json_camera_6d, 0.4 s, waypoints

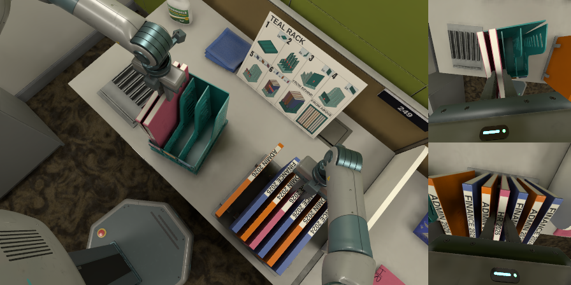R 260 162 922, -18 44 88, 73 66 -18, 24. L -143 -144 866, -4 25 97, 87 49 -9, 18. Camera 1139, 0 -27 -96
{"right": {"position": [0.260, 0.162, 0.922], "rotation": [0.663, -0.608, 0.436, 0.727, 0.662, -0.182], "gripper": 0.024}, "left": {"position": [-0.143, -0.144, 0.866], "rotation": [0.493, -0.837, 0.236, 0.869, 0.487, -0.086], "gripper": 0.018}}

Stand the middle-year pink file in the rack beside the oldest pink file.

{"right": {"position": [0.260, 0.162, 0.922], "rotation": [0.663, -0.608, 0.437, 0.727, 0.662, -0.182], "gripper": 0.024}, "left": {"position": [-0.147, -0.142, 0.881], "rotation": [0.495, -0.838, 0.231, 0.868, 0.489, -0.087], "gripper": 0.000}}
